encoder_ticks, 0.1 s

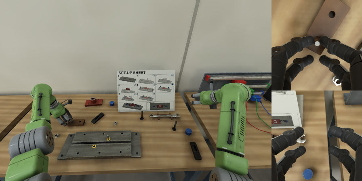R joints 24 -6 97 32 47 -97 99, 649 -372 209, 71 0 -71, 0 -100 0, 39, tips 18 -28 147, 18 28 147, -18 28 147, -18 -28 147. L joints 26 53 25 22 54 -121 47, 659 422 41, 10 -18 -98, -87 -49 0, 8, tips 18 12 147, 18 -12 147, -18 -13 147, -18 13 147. Torso joints 674. Base. Camera 122 -1 657, 81 -2 -58, -2 -100 0
2324,1984,3149,2412,2579,943,3174,39,18,-28,147,18,28,147,-18,28,147,-18,-28,147,2345,2646,2328,2297,2662,667,2583,8,18,12,147,18,-12,147,-18,-13,147,-18,13,147,674,0,0,2048

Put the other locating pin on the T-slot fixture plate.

2324,1984,3148,2411,2579,943,3174,40,18,-28,147,18,28,147,-18,28,147,-18,-28,147,2345,2647,2327,2296,2662,668,2583,0,18,10,147,18,-10,147,-18,-8,147,-18,8,147,674,0,0,2048
